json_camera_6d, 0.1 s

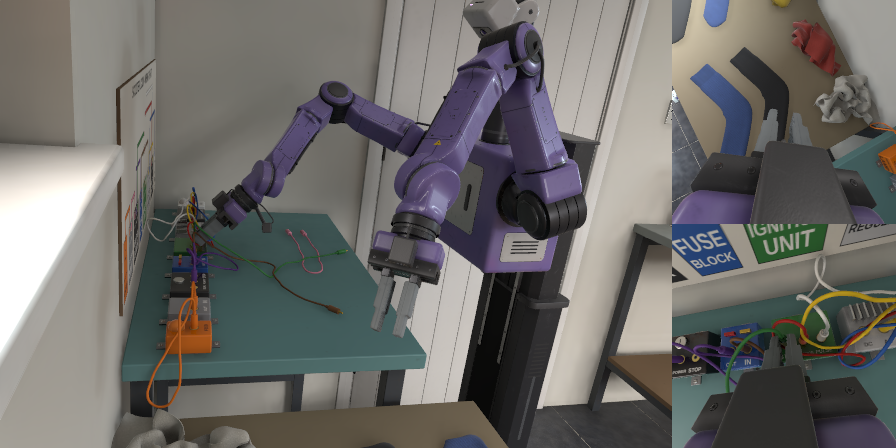R -318 31 1303, -76 65 4, -24 -33 91, 10. L 72 138 758, -29 93 -23, -92 -21 33, 20. Base. Camera 1349, 11 -95 -31
{"right": {"position": [-0.318, 0.031, 1.303], "rotation": [-0.608, -0.684, -0.403, -0.237, -0.328, 0.914], "gripper": 0.010}, "left": {"position": [0.072, 0.138, 0.758], "rotation": [-0.257, -0.307, -0.916, -0.922, -0.205, 0.328], "gripper": 0.020}, "base": [0.000, 0.000, 0.000]}

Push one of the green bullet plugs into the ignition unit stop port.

{"right": {"position": [-0.319, 0.035, 1.304], "rotation": [-0.614, -0.682, -0.397, -0.238, -0.320, 0.917], "gripper": 0.000}, "left": {"position": [0.071, 0.138, 0.758], "rotation": [-0.258, -0.307, -0.916, -0.922, -0.204, 0.328], "gripper": 0.020}, "base": [0.000, 0.000, 0.000]}
